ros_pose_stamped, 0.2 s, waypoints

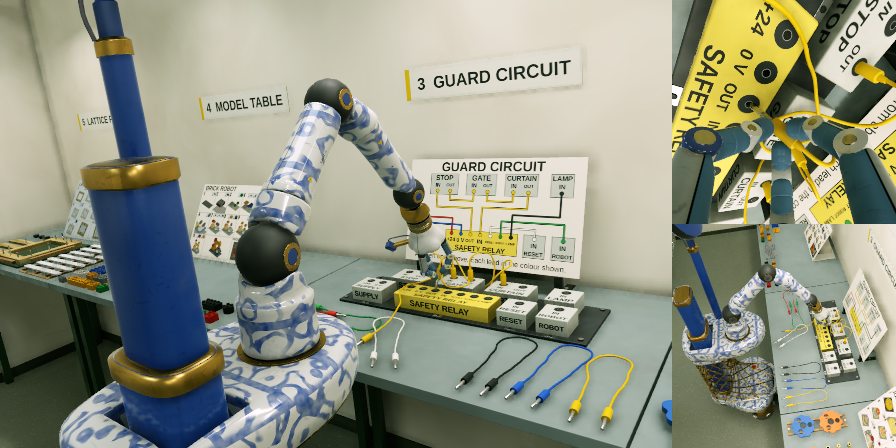R 637 14 837, 43 1 -90, 90 3 43, 13, tips 0 -19 146, 12 4 146, -12 4 146. Base. Camera -553 -697 1322, 73 64 -24, 63 -77 -12
pose: {position: {x: 0.6370, y: 0.0137, z: 0.8370}, orientation: {x: 0.678, y: 0.702, z: 0.156, w: 0.153}}
gripper: {position: 0.0132}
thumb: {thumb_x: 0.0000, thumb_y: -0.0186, thumb_z: 0.1459}
index: {index_x: 0.0123, index_y: 0.0036, index_z: 0.1458}
middle: {middle_x: -0.0117, middle_y: 0.0039, middle_z: 0.1457}
base: {forward: 0.0000, left: 0.0000, turn_left: 0.000}

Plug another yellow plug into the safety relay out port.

pose: {position: {x: 0.6357, y: 0.0140, z: 0.8347}, orientation: {x: 0.678, y: 0.702, z: 0.157, w: 0.153}}
gripper: {position: 0.0000}
index: {index_x: 0.0047, index_y: 0.0027, index_z: 0.1428}
middle: {middle_x: -0.0040, middle_y: 0.0022, middle_z: 0.1420}
